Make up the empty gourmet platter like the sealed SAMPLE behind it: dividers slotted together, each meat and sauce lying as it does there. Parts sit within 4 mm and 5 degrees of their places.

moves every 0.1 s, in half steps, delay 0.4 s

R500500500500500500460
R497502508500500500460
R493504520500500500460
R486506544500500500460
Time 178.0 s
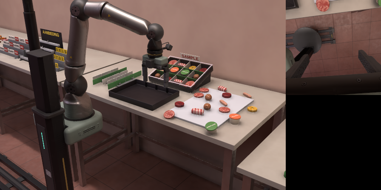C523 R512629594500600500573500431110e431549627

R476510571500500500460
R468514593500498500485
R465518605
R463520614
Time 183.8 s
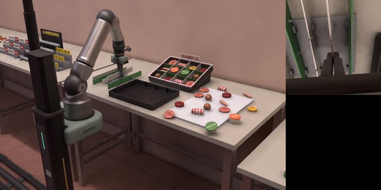C523 R461673759500600500578500437003e451569681

R572500394497502500500
R572500394
R572500394497500500500e508488444
R572500394498500503500
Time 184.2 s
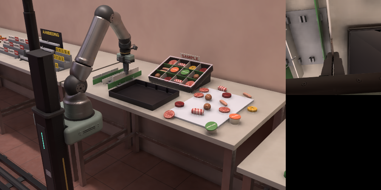C523 R473668741499600500577500437002e451562667

R572500394498502503500
R571500396
R571504396
R565510404497500500500
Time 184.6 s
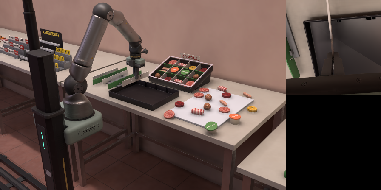C523 R489668717499600499577500436002e452558654

R556516417
R537520445
R521520471
R507514490
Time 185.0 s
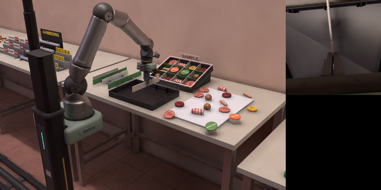C523 R505668694497600498576501435002e453557644

hold
hold
R500500500
R500498500
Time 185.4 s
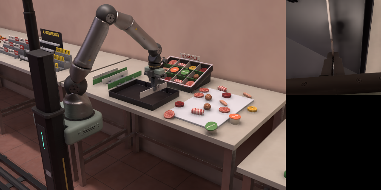C523 R513672681497600497576500435002e457558640

R502490501
R500484503
R500488503
hold
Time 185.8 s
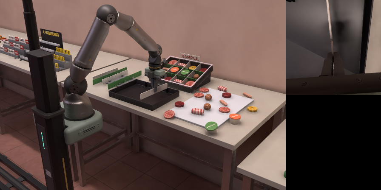C523 R514673681497600497576500435002e458558641

hold
hold
R500502500
R500504500
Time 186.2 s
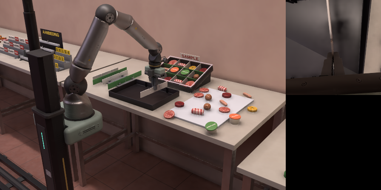C523 R514670681497600497576500435002e457558640

R500506500
R500510500
R500512500
R500510500
R503510502
R504510505
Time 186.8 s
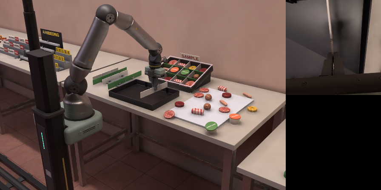C523 R514671681497600497576500435002e457558641

R502510504501500498500
R500510503
R502510501504500498500
R500510500504500498500
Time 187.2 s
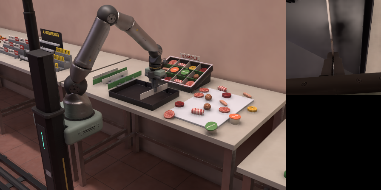C523 R514674681497600497576500435002e459559641

R498510499502500497500
R498510499502500497500
R498510499
R500512500
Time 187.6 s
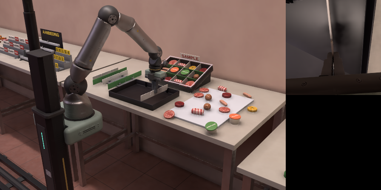C523 R514676682498600498576500435002e460559641

R500512500
R500512500
R500510500
R500510500
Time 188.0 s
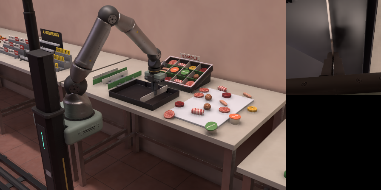C523 R514678681500600500576500435002e460559641

R500510500
hold
hold
R500500500
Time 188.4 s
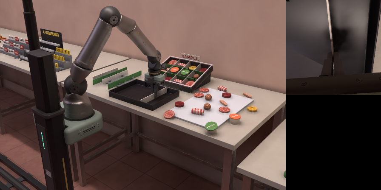C523 R514681682500600500576500435002e461560641

hold
hold
hold
R500500500500500500522
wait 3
R500498500
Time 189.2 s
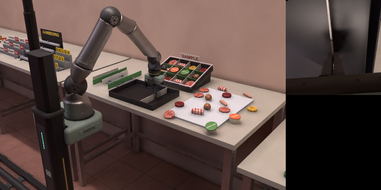C523 R514682682500600500576500435002e462561641

R500488500
R499472502
R497452505
R490442515
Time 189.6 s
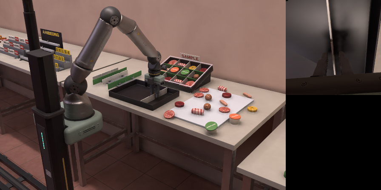C523 R514682682500600500576500435024e462561641

R471452541
R450468567
R436482587
R430492595
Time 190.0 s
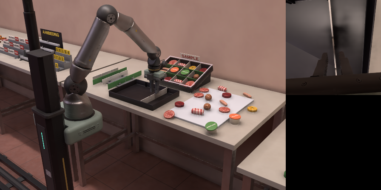C523 R513674682500600500576500435024e458558641

R428498598
R428500598500498500500
R429500597
R429500597e505512541
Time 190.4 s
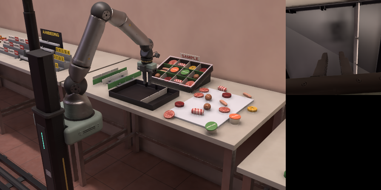C523 R502667698500600500576500435024e451556645

R428502598
R428500598502498501500
R428500598
R429500597
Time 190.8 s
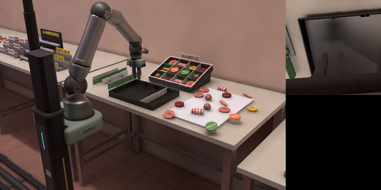C523 R486667719500600500577499436024e449556654

R429500597
R430500595
R437500585
R446500572
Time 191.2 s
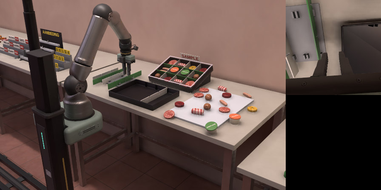C523 R470667741500600500577500436024e450560665

R461500551
R478500531
R492500514
hold
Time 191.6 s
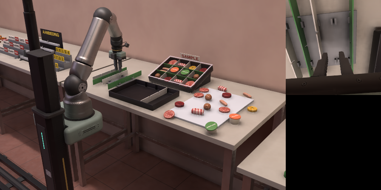C523 R456667761500600500577500436024e448567679

R500500500
hold
R500502500
R501516498
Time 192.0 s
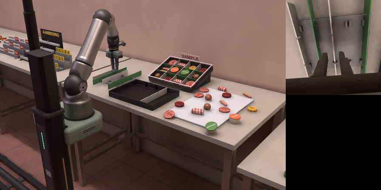C523 R451667767500600500577500437024e447570685

R501532498
R500554500e514520518
R500566500
R500556500
R500534500500498500500
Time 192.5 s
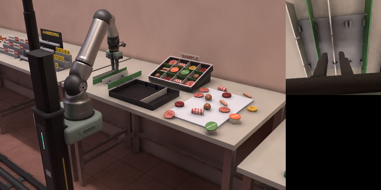C523 R451670767500600500577500436024e447570686

R500514500
R500504500
hold
hold
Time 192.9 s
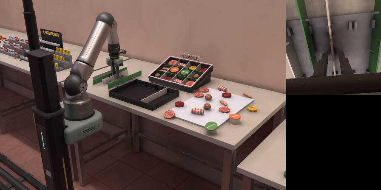C523 R451682767500600500577500437024e449575690

R500500500500500500476
hold
hold
hold
R500498500
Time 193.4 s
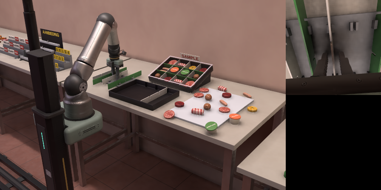C523 R451683767500600500578500437024e450575690

R500486500
R500470500
R501450498
R506440492
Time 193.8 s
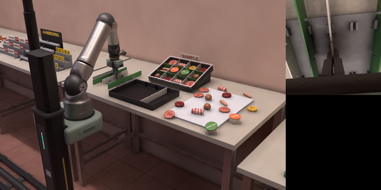C523 R451683767500600500578500437002e450575690

R519448469
R537466445
R551482421499502502500
R560490405
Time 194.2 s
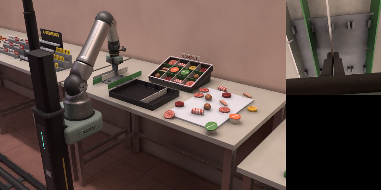C523 R452675766500600500578500437002e449573688

R566496400497502500500e510470431
R565498399
R566500400497500500500
R565500399496500502500
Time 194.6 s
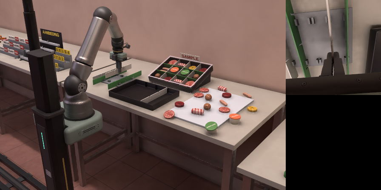C523 R460668753499600500577501437002e449565677

R565502401
R565500401499502502500
R565500399499502502500
R562504402
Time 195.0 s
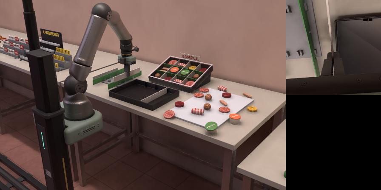C523 R475668730499600499577500436002e449559662

R557510413497502500500
R548516429
R531522453
R515520476
